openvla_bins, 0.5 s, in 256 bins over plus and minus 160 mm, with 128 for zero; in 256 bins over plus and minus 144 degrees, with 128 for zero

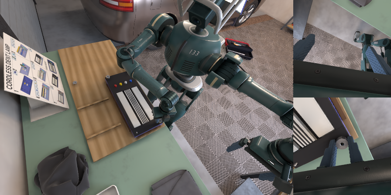R 75 127 753, -12 57 81, 97 -11 22, 24. L 342 224 464, -12 56 82, -69 -64 33, 110. Base. Camera 1564, 12 -56 -82

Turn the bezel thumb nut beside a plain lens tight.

128 128 128 121 160 173 47 128 128 128 128 128 128 255 128 128 128
